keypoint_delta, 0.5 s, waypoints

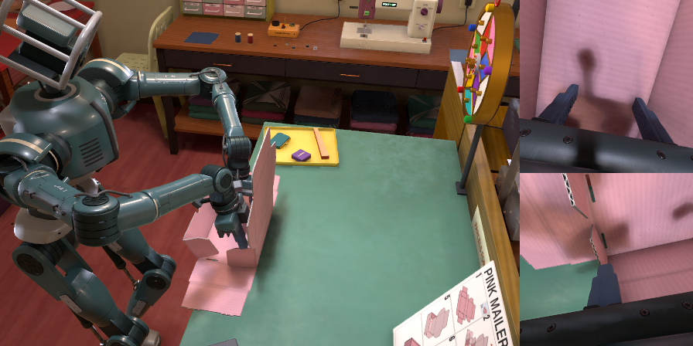R -48 905 908, 28 96 -6, 20 0 98, 0. L -72 972 1099, -4 98 -20, -98 0 20, 79. Base. Camera 1848, 0 60 80, 100 1 0

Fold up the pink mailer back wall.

R502509499496501495498501504 L491482537522482438457480451 B500500500
